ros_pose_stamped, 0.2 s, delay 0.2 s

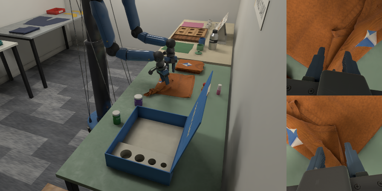R 509 -88 82, 20 24 -95, 77 -64 0, 42. L 500 94 77, 8 -12 -99, -80 -60 0, 38. Base. Camera 855 -1454 881, -30 78 -55, 94 35 -1
right_pose: {position: {x: 0.5092, y: -0.0876, z: 0.0816}, orientation: {x: -0.894, y: -0.419, z: -0.144, w: 0.064}}
right_gripper: {position: 0.0420}
left_pose: {position: {x: 0.5005, y: 0.0944, z: 0.0774}, orientation: {x: 0.892, y: -0.446, z: 0.064, w: 0.034}}
left_gripper: {position: 0.0383}
base: {forward: 0.0000, left: 0.0000, turn_left: 0.000}

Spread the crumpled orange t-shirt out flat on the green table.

right_pose: {position: {x: 0.5233, y: -0.0753, z: 0.0625}, orientation: {x: -0.894, y: -0.414, z: -0.157, w: 0.071}}
left_pose: {position: {x: 0.5148, y: 0.0799, z: 0.0582}, orientation: {x: 0.894, y: -0.442, z: 0.070, w: 0.034}}
